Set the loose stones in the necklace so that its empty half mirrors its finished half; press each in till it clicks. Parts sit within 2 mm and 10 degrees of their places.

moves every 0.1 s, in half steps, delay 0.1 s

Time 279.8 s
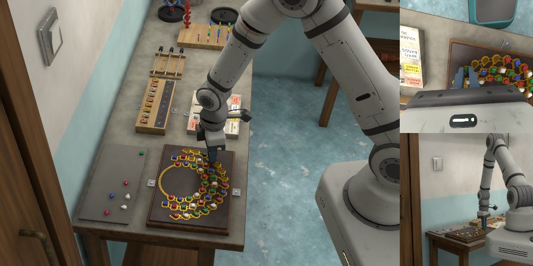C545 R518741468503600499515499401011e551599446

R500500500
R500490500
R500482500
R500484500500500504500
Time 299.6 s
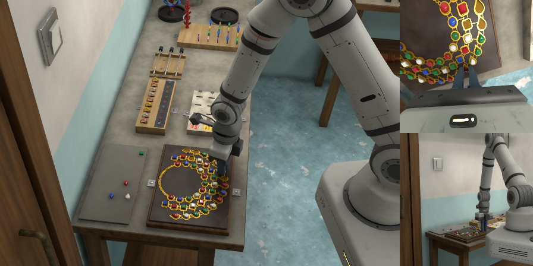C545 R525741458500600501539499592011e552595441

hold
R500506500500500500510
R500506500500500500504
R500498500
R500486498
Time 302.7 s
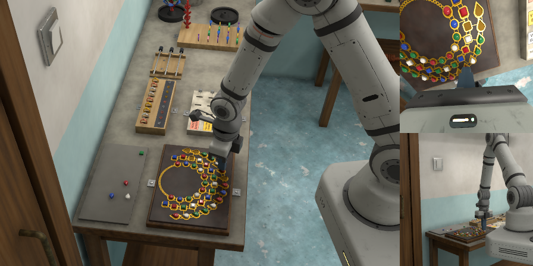C545 R524738457500600500539500592000e555593440

R435498482500488500500
R408500474500482500500
R394500469500478502500
R390500469500478502500
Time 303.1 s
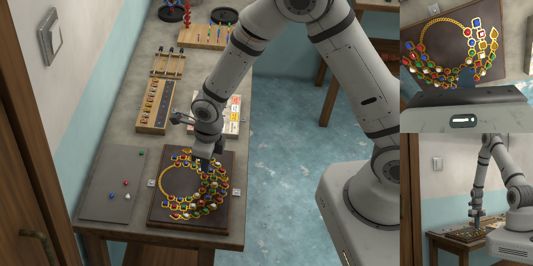C545 R510737454500600501529499596000e550595436

R390498469500480500500
R392498469500480500500
R392500469498480502500
R392502469498480502524
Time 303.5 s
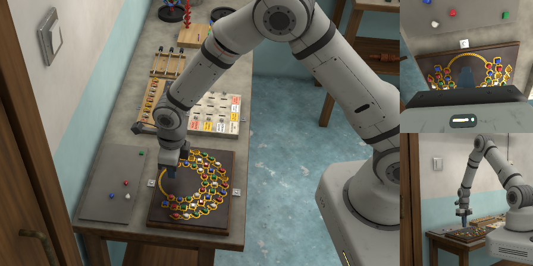C545 R485737447500600500513500599000e539604430

R392504469500480502500
R392508469500478500500
R392514469500478500500
R396524471500480502500
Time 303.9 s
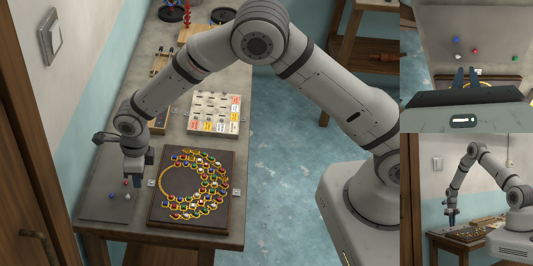C545 R466738442500600500500500600018e531612427

R420528477500486502500
R451528485500490502500
R478516495
hold
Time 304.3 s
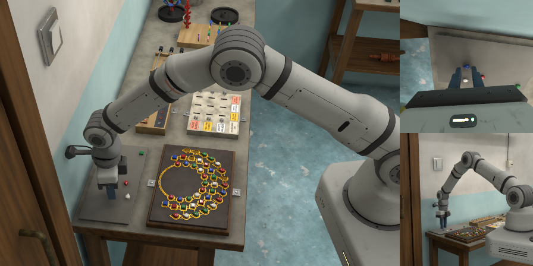C545 R451744438500600500491499600024e523625425

hold
hold
hold
R500508500
R500514500
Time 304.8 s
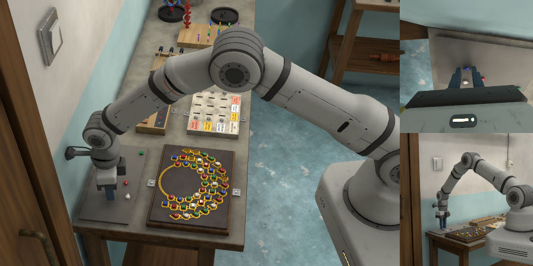C545 R451744438499600501491499600024e522626425

R500514500
R500508500
hold
hold
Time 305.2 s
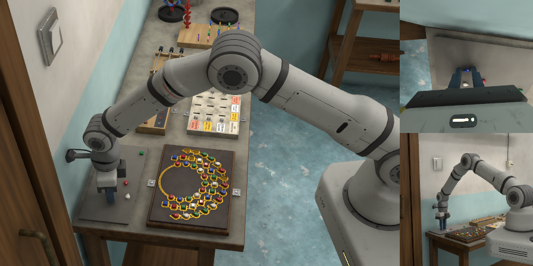C545 R451746438499600500491499600024e521627425

R500498500500500500476
hold
hold
hold
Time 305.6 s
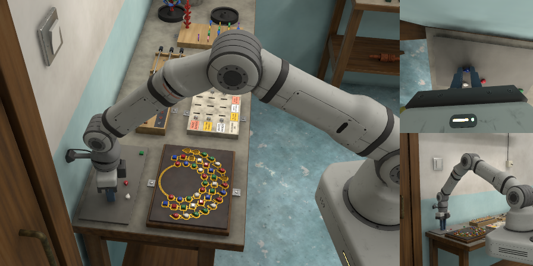C545 R451746438499600500491499600016e521627425

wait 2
R500486500
R504474500500502500500
R516464503500510500500
R534466506500522500500
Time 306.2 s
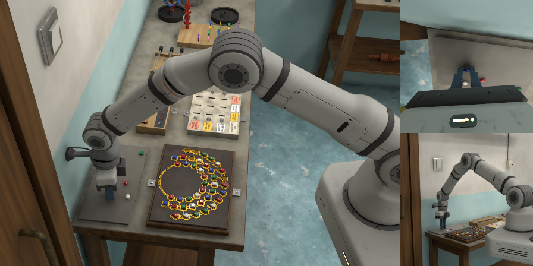C545 R451744438499600501491499600016e522625425

R565470514498544500500
R593476518498564498500
R610486523500576498500
R612494523500576498500
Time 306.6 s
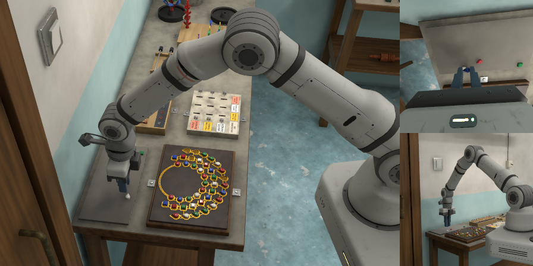C545 R463738440499600500519500598016e529614426

R612500523500576498500
R612500523500576498500
R610500521500576498500
R610500521500576498500
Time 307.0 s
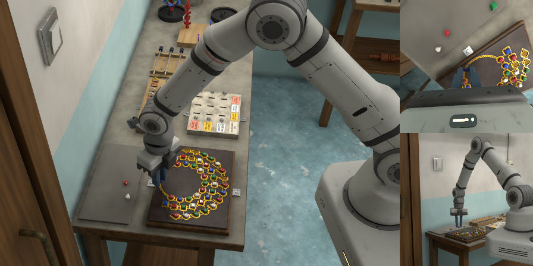C545 R488737445499600500571500570016e541601430

R610500523500578498500
R612498523502578500500
R610498521502576500500
R605500519500572498500
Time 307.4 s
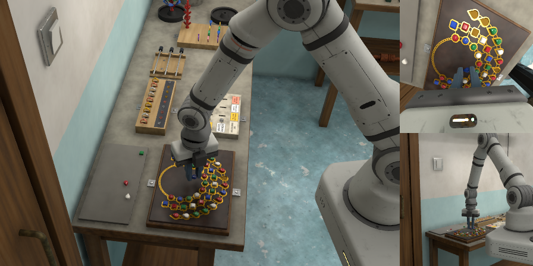C545 R510737449500600501597500523016e550594433

R581506517500556498500
R551512511500536498500
R522510505500518500500
R508504501500506500500
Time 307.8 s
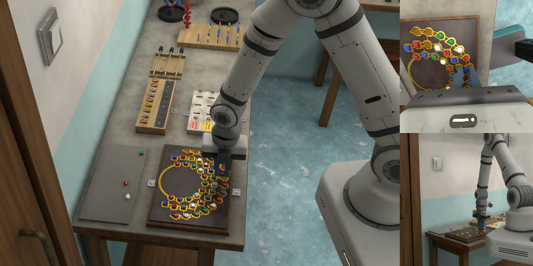C545 R524738451500600500600500490016e554592436

hold
hold
hold
hold
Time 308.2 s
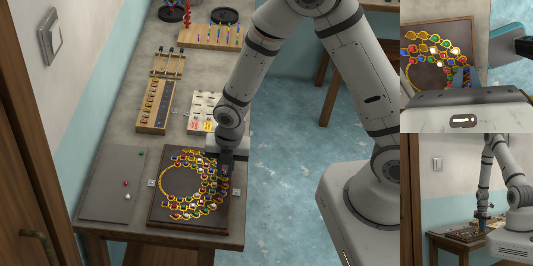C545 R525739451500600500599500488016e554592437

R500508500
R500516500
R500520500
R498516500
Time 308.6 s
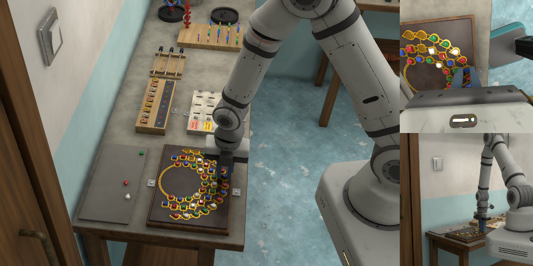C545 R525741451500600500599500488016e553593437

R500514500
R500518500
R500518500
hold
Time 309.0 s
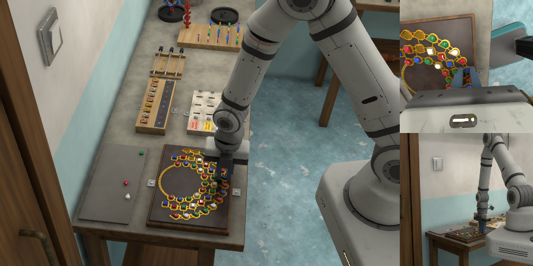C545 R525742451500600500599500488016e551595438

R498504500
R498496500
R500494500
hold
hold
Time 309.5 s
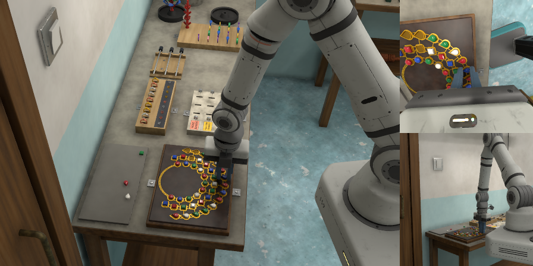C545 R525741451500600500599500488016e552594437

hold
R500502500
R500506500500500500510
R498506500500500500504
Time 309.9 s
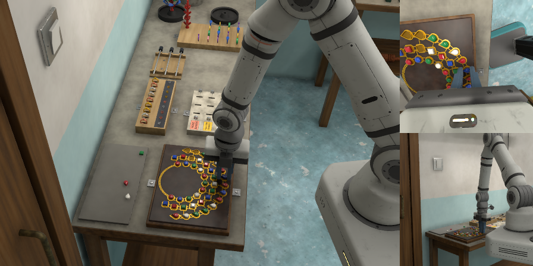C545 R525742451500600500599500488016e552594438

R500500500
R498492500
R498484500
R502484500
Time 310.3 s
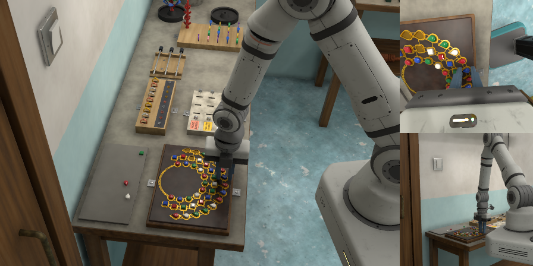C545 R525741451500600500599500488020e553593437

R504490500
hold
hold
R502500500500500500480
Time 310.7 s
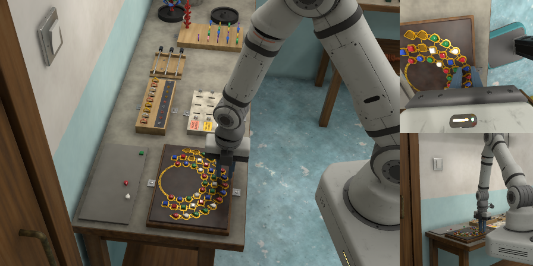C545 R526739451500600500599500488020e554593437

hold
hold
hold
hold
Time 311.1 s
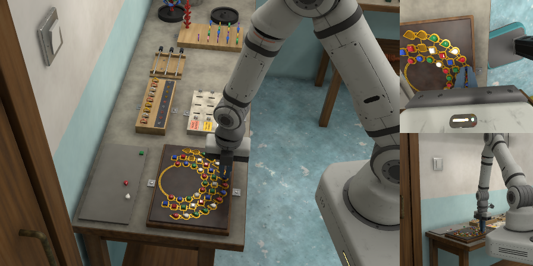C545 R526739451500600500599500488001e554593437

hold
hold
R500504500
R500510500
R500516500
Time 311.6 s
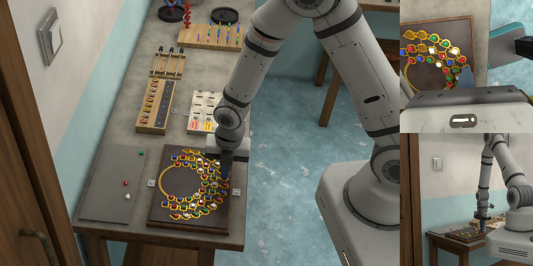C545 R526739451500600500599500488000e553593437

R500516500
R500522500
R500528500
hold
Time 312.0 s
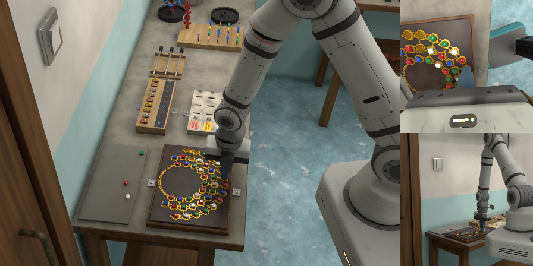C545 R526741451500600500599500488000e552594437

hold
R500514500
R500500500
R500488500
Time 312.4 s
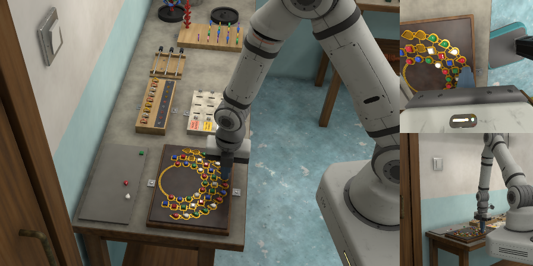C545 R526741451500600500599501488000e553594437

R498476500
R486480497
R467490492
R433500484
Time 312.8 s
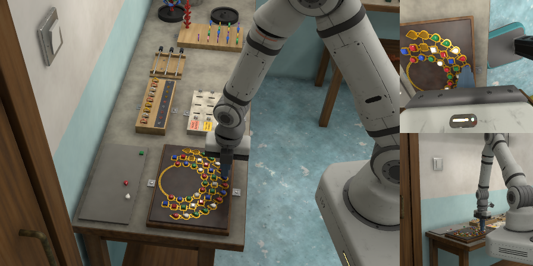C545 R524737451500600500599500488000e554592435

R406500476
R390500473
R386500473
R388500475
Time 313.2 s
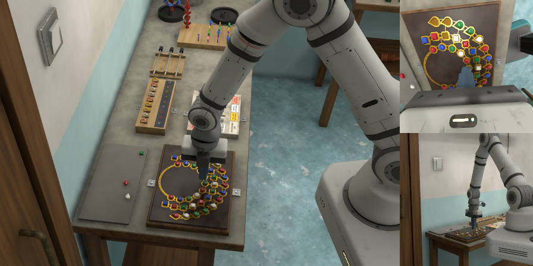C545 R508737447500600500599500488000e548596432

R388500473500498502518
R388502473
R388506473
R388516475
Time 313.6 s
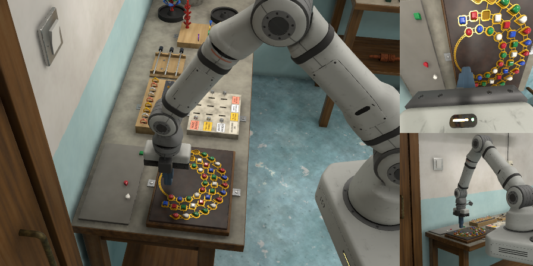C545 R485737443500600501599500489000e538603428

R392524475
R417528481
R447526487
R478516495498500502500
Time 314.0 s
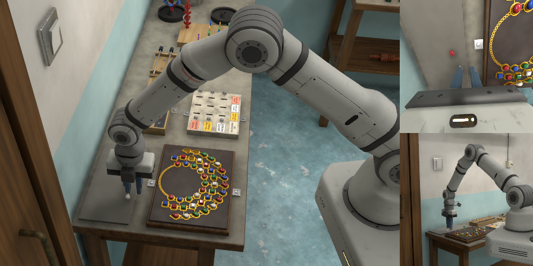C545 R463742438500600501599500488018e527618425

R494506498
hold
hold
R500508500
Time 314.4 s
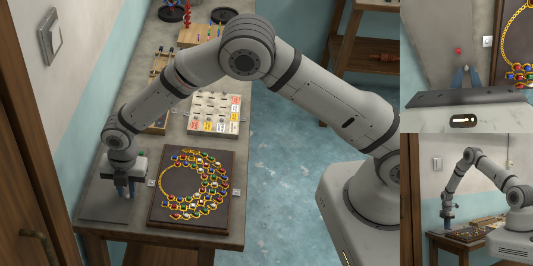C545 R461744438500600500599500489018e526619425

R500516500
R500514500
R500506500
hold
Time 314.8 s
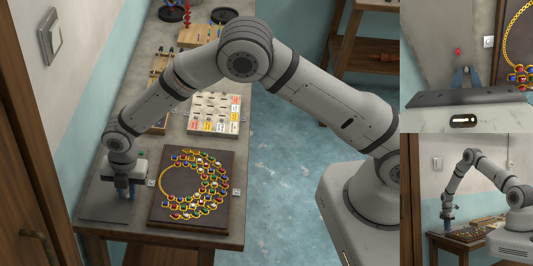C545 R461746438499600500599500489018e525620425

R500500500500500500482
hold
hold
hold
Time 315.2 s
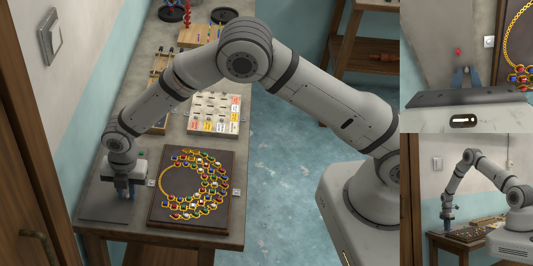C545 R461746438499600500599501489014e525620425

hold
hold
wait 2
R502486500
R502474502500498500500
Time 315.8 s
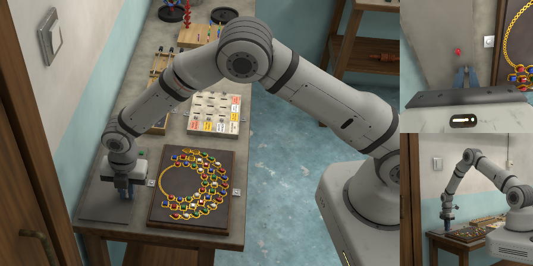C545 R461746438499600500599501489011e525620425

R511464509500490500500
R523466521500478500500
R547470541500454500500
R568476558500434500500
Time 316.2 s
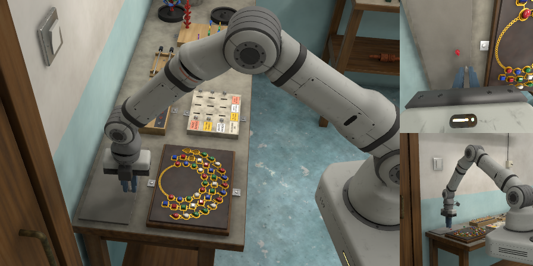C545 R466739442499600500600501505011e530613427

R578486567502424498500
R581494569502422498500
R578500567500420498500
R580500567500420500500
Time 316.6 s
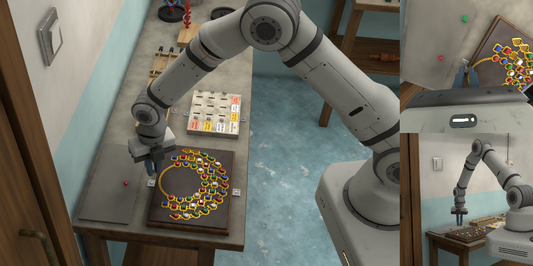C545 R480737453500600500587500549011e536607432

R581500569500420500500
R578500567500420498500
R576500567500420498500
R574502565502424498500
